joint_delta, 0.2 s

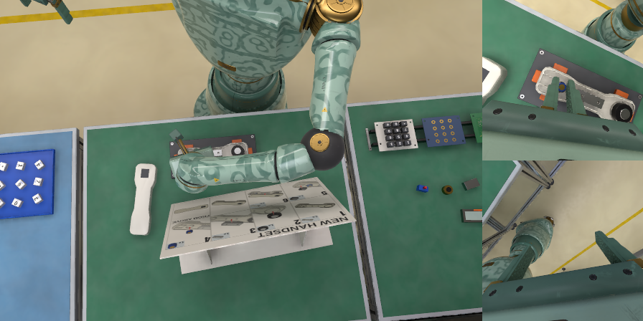R joints 28 133 -17 127 154 -88 43, 296 -414 258, 0 0 -100, 0 -100 0, 110. L joints 97 22 -107 86 143 -80 118, 438 28 50, -35 -32 -88, -66 75 0, 14. Torso joints 326. Base. Camera 639 272 1100, -22 -10 -97, -42 91 0

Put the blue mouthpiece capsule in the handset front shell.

L499498497503494504503486 B500500500
